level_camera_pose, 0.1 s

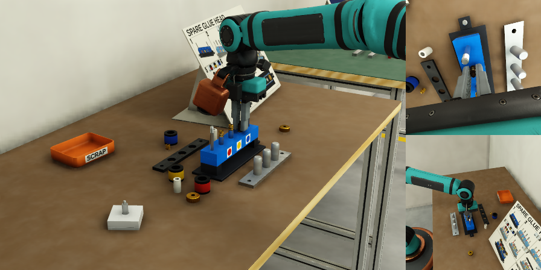R 86 495 1246, 0 100 0, 85 0 -53, 10. Camera 573, 0 39 92, 100 1 0
R521624561500600500585500447010

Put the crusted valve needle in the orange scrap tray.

R521621562500600500585500447000
